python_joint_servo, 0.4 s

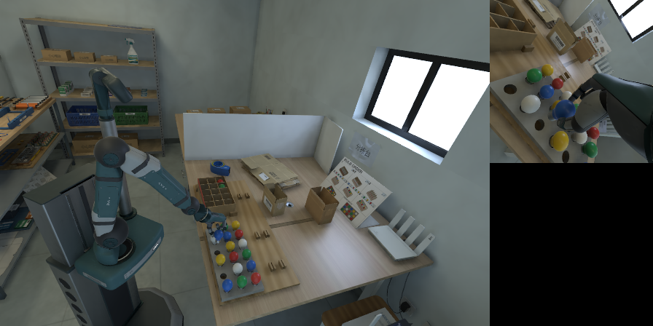R joints -42 3 142 -7 -10, 366 288 911, 14 -2 -99, 64 77 7, 24, tips 15 20 124, 16 74 126, 6 44 66. Torso joints 559. Base. Camera 692 -426 1761, -27 82 -51, 93 37 10
arm.servo_j([-0.734, 0.060, 2.470, -0.115, -0.182])
arm.gripper.move(0.024)
arm.move_thumb(0.015, 0.020, 0.124)
arm.move_index(0.016, 0.074, 0.126)
arm.move_middle(0.006, 0.044, 0.066)
torso.move(0.559)
base.move(0.000, 0.000, 0.000)

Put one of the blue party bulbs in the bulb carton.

arm.servo_j([-0.918, 0.127, 2.333, -0.045, -0.184])
arm.gripper.move(0.009)
arm.move_thumb(0.016, 0.027, 0.124)
arm.move_index(0.016, 0.067, 0.125)
arm.move_middle(0.006, 0.045, 0.063)
